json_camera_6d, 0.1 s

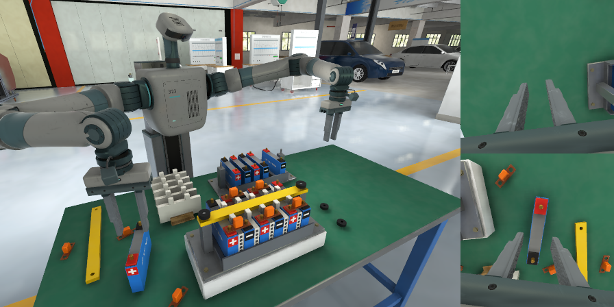R -243 184 559, 1 91 42, -98 9 -16, 50. L 442 -70 991, 1 91 42, -91 19 -38, 32. Base. Camera 538, -2 -91 -42
{"right": {"position": [-0.243, 0.184, 0.559], "rotation": [0.185, 0.411, -0.893, -0.983, 0.090, -0.163], "gripper": 0.050}, "left": {"position": [0.442, -0.070, 0.991], "rotation": [0.420, 0.378, -0.825, -0.907, 0.189, -0.375], "gripper": 0.032}, "base": [0.000, 0.000, 0.000]}

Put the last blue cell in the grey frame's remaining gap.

{"right": {"position": [-0.242, 0.198, 0.566], "rotation": [0.185, 0.411, -0.893, -0.983, 0.090, -0.162], "gripper": 0.050}, "left": {"position": [0.442, -0.070, 0.991], "rotation": [0.420, 0.377, -0.825, -0.907, 0.188, -0.376], "gripper": 0.032}, "base": [0.000, 0.000, 0.000]}
